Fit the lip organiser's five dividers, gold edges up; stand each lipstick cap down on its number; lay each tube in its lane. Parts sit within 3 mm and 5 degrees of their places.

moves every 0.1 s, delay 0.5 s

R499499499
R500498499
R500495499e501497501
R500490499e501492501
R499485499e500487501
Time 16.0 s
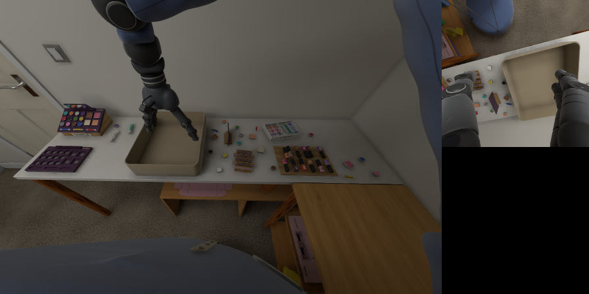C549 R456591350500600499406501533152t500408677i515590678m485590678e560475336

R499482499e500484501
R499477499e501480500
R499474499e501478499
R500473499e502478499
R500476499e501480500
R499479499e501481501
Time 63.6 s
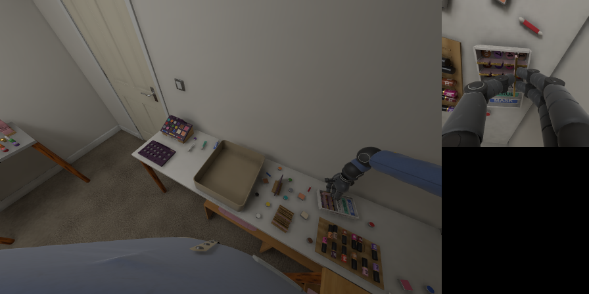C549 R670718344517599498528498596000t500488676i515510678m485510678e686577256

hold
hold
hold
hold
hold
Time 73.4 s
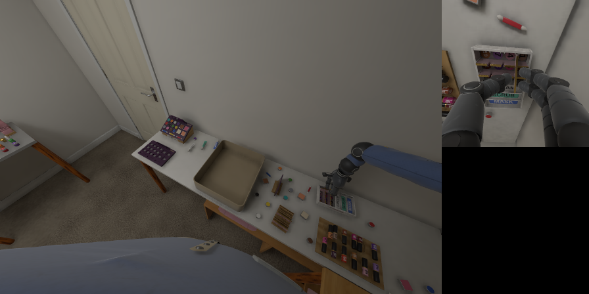C549 R673721351516599495541498591013t500482677i515517678m485517678e682580265

hold
Rt500505500i500495500m500495500
hold
Rt500505500i500495500m500494500
Rt500505500i500495500m500494500
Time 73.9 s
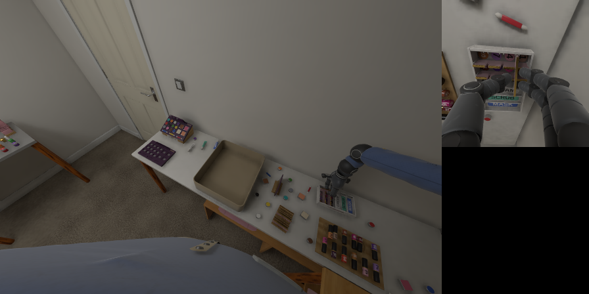C549 R673723350516599495541498591013t500482677i515517678m485517678e682581265

Rt500505500i500495500m500494500
Rt500502499i500498499m500498499
Rt500506497i500496497m500496497
Rt500510495i500492496m500492496
Rt500511494i500491496m500491496
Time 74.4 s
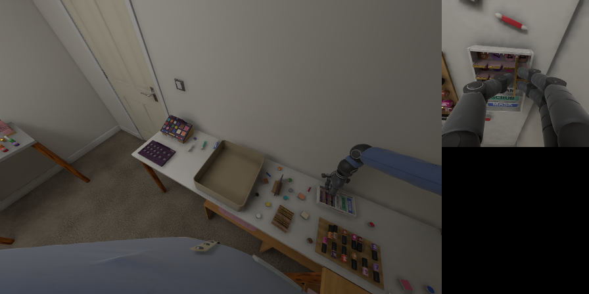C549 R673723351516599495541498591003t500487677i515512678m485512678e682581265

Rt500511495
hold
hold
hold
hold
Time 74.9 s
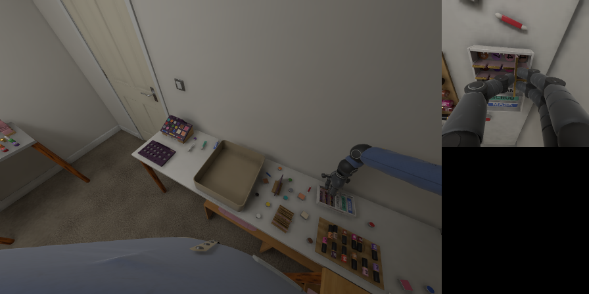C549 R673723350516599495541498591000t500488676i515511678m485510678e682581265

R499497499
R499495499
R499493499501501501500
R498492499503502503500
R498492499503501504500
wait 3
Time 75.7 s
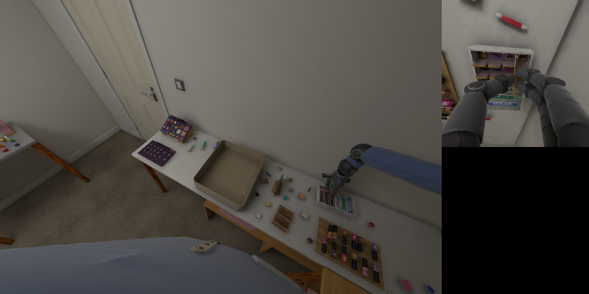C549 R673722350516599496541497591000t500489676i515510678m485510678e682581264

hold
R499498499
hold
hold
hold
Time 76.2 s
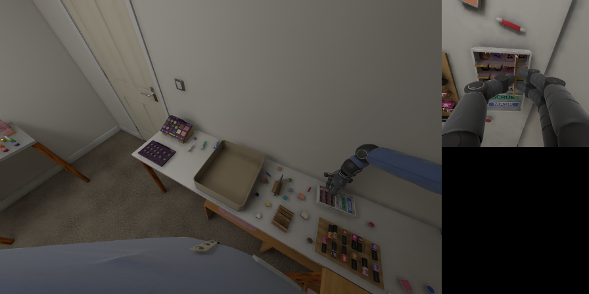C549 R673720351512599498542496591000t500489676i515510678m485510678e684580261

R498500500501500499500e499500503
R497501500
R498502499501500501500
R500502499502500504500
R501502498503500506500
R501502497503500506500
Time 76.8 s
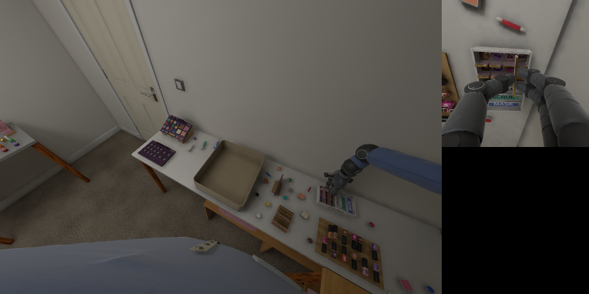C549 R673720350512599498542496591000t500489676i515510678m485510678e684580261

R502502498503500505500
R501503498502500504500
hold
hold
R500501499
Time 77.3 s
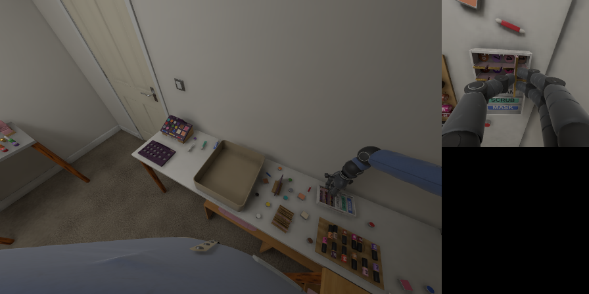C549 R673722350508600501543496590000t500489676i515511678m485510678e685580258

hold
hold
R499498498
R498496499501500500500
R499496499503498501500
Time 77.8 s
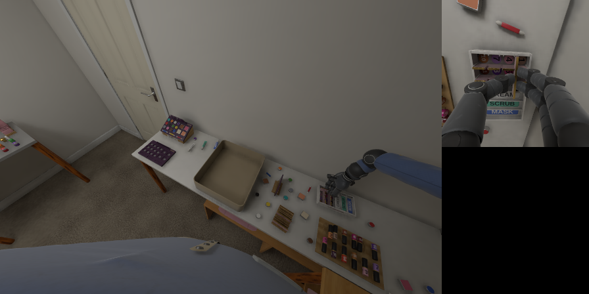C549 R674723351503600504543495590000t500489676i515511678m485510677e686580255

R499495498505496501500
hold
hold
hold
hold
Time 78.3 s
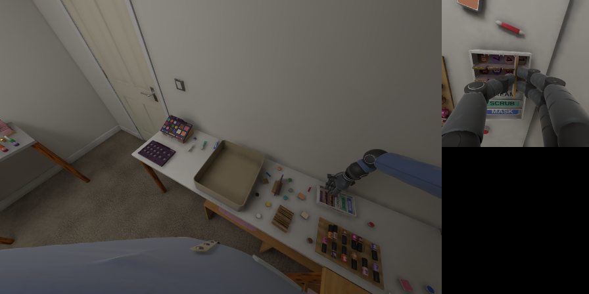C549 R674723350503600504543495590000t500489676i515511678m485510678e686580255

hold
hold
hold
R497498500502501499500
R495498500i500490496
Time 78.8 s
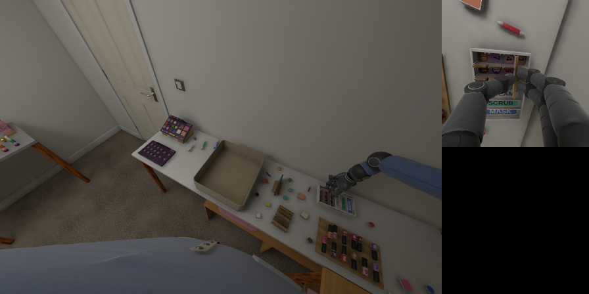C549 R673722350501600509540491591000t500489676i515511678m485510678e687580251

R496498500502501499500
hold
hold
hold
hold
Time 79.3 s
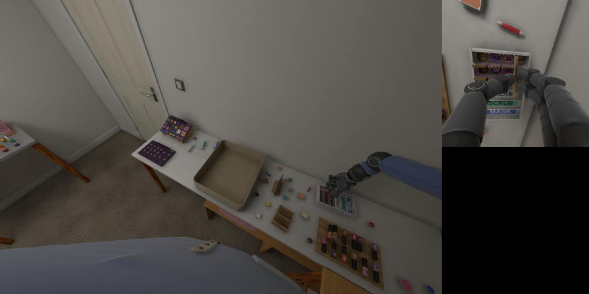C549 R673722350502600510540490591000t500489676i515511678m485510678e687580250

hold
hold
hold
R499498499
hold
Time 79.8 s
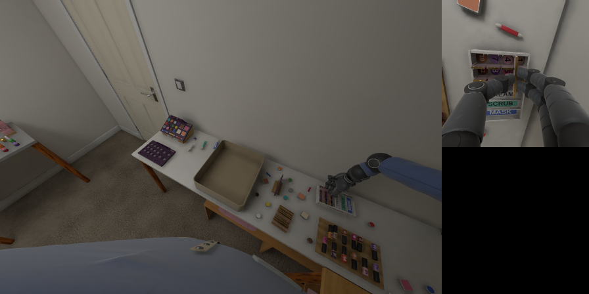C549 R673722351503599511541489591000t500489676i515511678m485510678e687580249

hold
Rt500509496
hold
hold
hold
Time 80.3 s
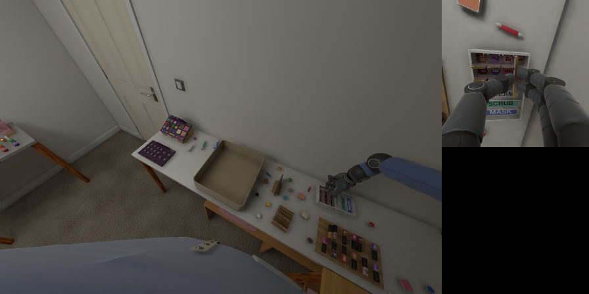C549 R673722351503599511541489591000t500489676i515511678m485510678e687580249

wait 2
R497498500498500496500
R495497501496500493500
hold
R496498501
R499500498500500502500
R500501498502500505500
R502502498503500506500
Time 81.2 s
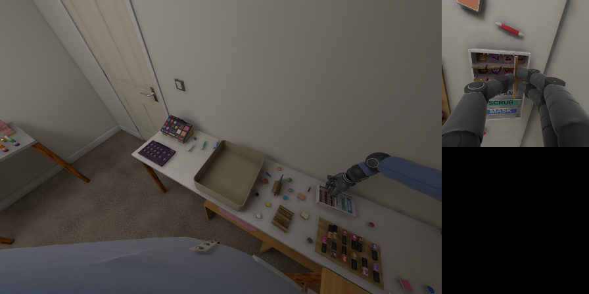C549 R672722351506599510541489591000t500489676i515510678m485510678e687580250

R501502498503500506500
R501502499502500505500e501500495
R501502499502500504500
hold
hold
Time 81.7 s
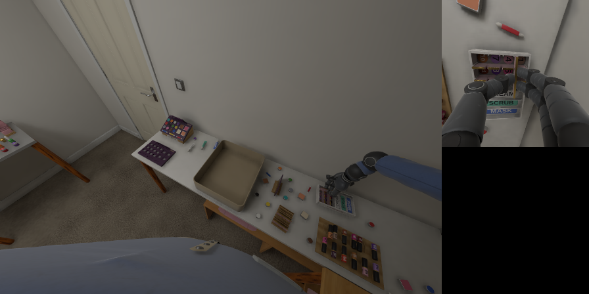C549 R672722351504599509541490591000t500489676i515511678m485510678e686580252

hold
hold
Rt500504498i500495498m500495498
Rt500499500i500499500m500499500
Rt500499500i500502500m500502500
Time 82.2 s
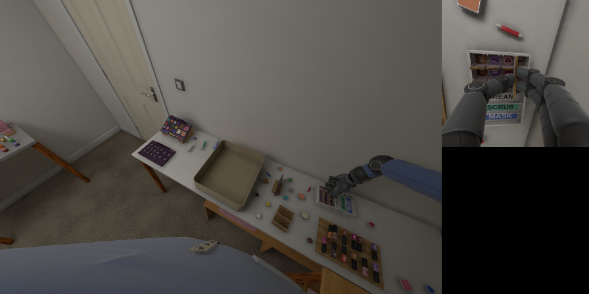C549 R673724351498599512541490590000t500489676i515510678m485510678e687580248

Rt500498500i500503500m500503500
R498499499
hold
Ri500501500m500502500
R499498499
R499496499
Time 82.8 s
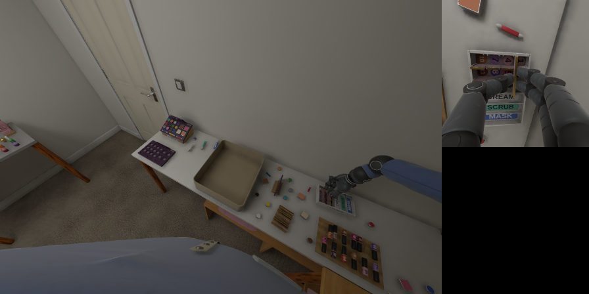C549 R673724351498599512541490590002t500487676i515512678m485512678e687580248

R499493500
R499489500t500499500
R499485499
R499486499
R499491500t500499501
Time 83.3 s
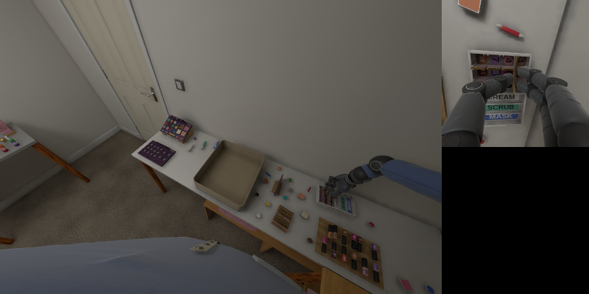C549 R673724350498599512541490590006t500486676i515514678m485514678e687580248

R498495500i500501500
hold
hold
hold
R494498497500495499500
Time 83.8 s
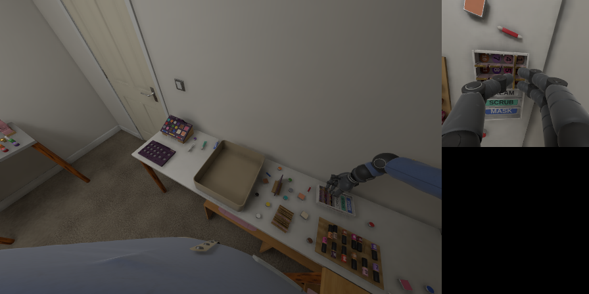C549 R673719350498599512541490590007t500485676i515514678m485515678e688578246

R488498494500489498500
R477498489499478497500
R467497484499468496500e501493502
R460497481499461496500
R460497481499460495500
R460498481498459496500
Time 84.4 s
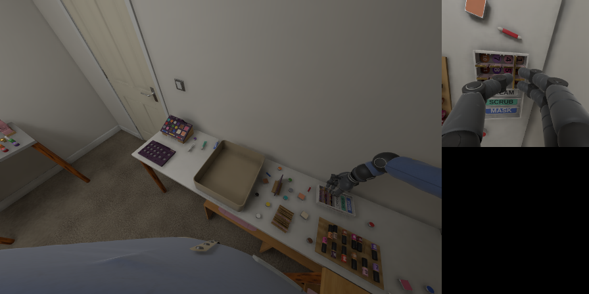C549 R672718350498599512539490591008t500484677i515515678m485515678e688578246

R459497481498459496500e499496508
R459497481498459496500e499495509
R459497481498460497500e498497510
R459497481498460497500e497498512
R460497481498460497500e497499512
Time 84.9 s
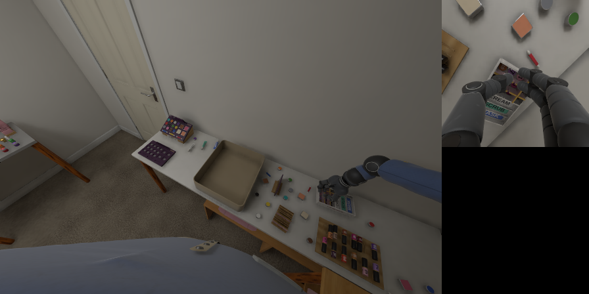C549 R656718343499599510484490598008t500484677i515515678m485515678e689575246

R460498481498459497500e496501514
R459498481498459498500e495501516
R459498481498459498500e495499518
R459498481498459498500
R459500481498460498500
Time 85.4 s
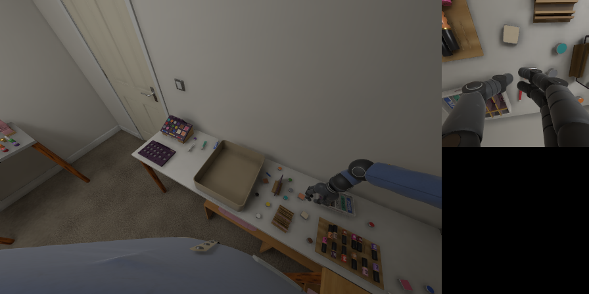C549 R636717333499600507421495561008t500484677i515515678m485515678e688573251

R459500481498460499500
R460500481498460499500e490503524
R463501482498462499500e489503525
R468502485498469499500e490505522
R475503488498476500500e492505516
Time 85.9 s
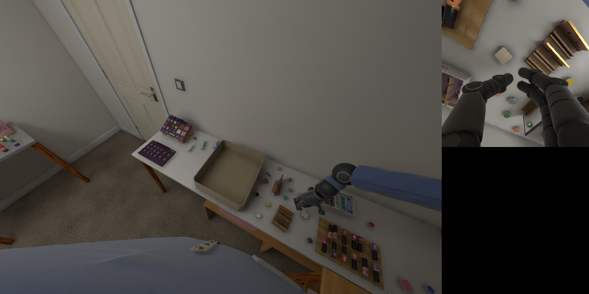C549 R615716323500600504400500492008t500484677i515515678m485515678e686573260

R484504492499485500500
R493504496500493500500
R497503498
hold
hold
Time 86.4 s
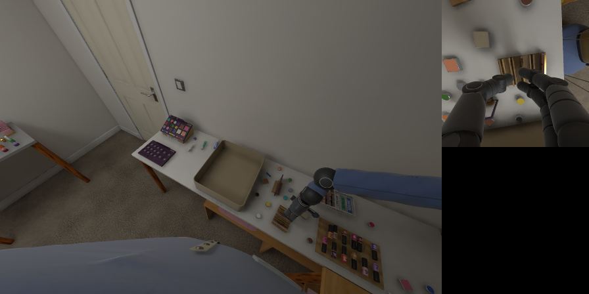C549 R597718314500600501427501431008t500484677i515515678m485515678e680575273

hold
hold
hold
R499502500
R499506500500499500500
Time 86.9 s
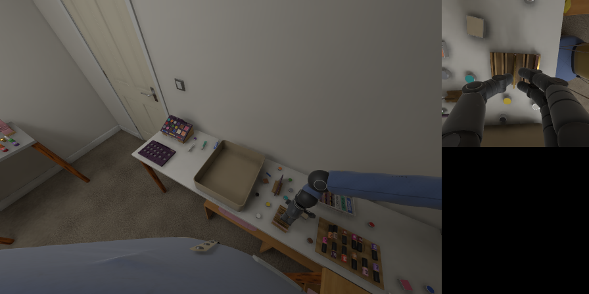C549 R592720312500600500438500421008t500484677i515515678m485515678e678577276

R499511501
R500514501500498500500
R500514500
R499511499
R498506499
R499503500
hold
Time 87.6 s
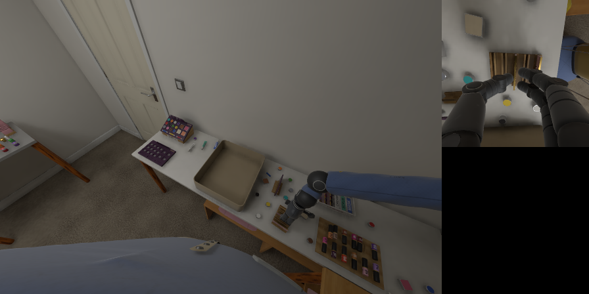C549 R592722313500600500439500421008t500484677i515515678m485515678e678579277

hold
hold
Rt500506500i500495500m500495500
hold
Rt500506500i500495500m500495500
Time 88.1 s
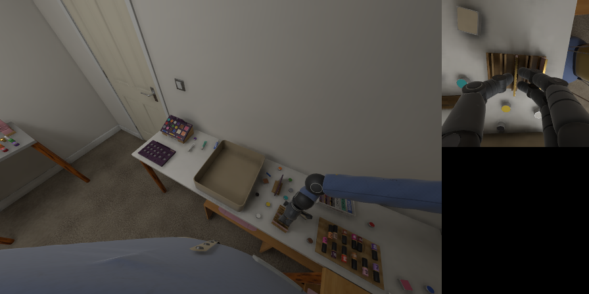C549 R593728313500600500440500420008t500484677i515515678m485515678e677582277

Rt500502499i500499499m500499499
Rt500506497i500496498m500496498
Rt500510495i500493497m500493497
Rt500512494i500490496m500490496
hold
hold
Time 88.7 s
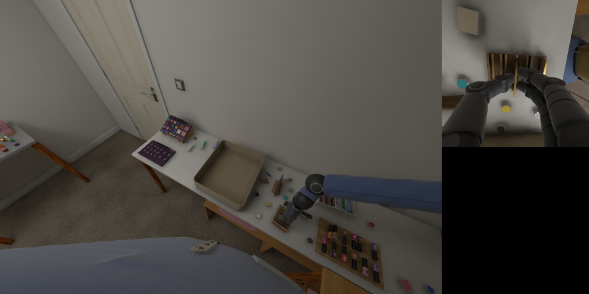C549 R593728313500600500440500420001t500488678i515512679m485512679e677582277

hold
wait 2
R499494499
R499487499
R501482501500503499500
R505482503500507499500e504488497
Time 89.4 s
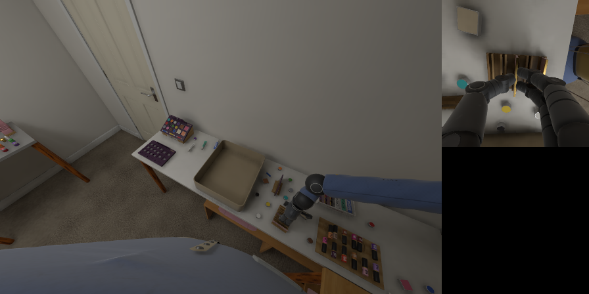C549 R593728313500600500440500420000t500490676i515511678m485511678e677582277

R513485506500517499500e508487491
R524488510500528499500e510489484
R533489514500536499500e511491479
R536490515500540499500e511492478
R536491514501541498500e510494479
R535492514501540497500e509495482
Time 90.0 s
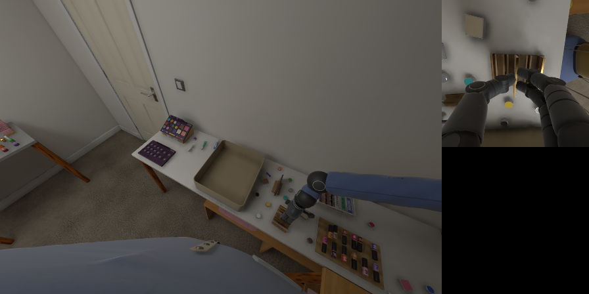C549 R594722313500600500436500423000t500490676i515511678m485511678e678579276

R535493515501541497500e507496485
R534494515502541498500e506497485
R535495515502540498500e506498485
R536495515502541498500e505500486
R536495514503541497500e503500490
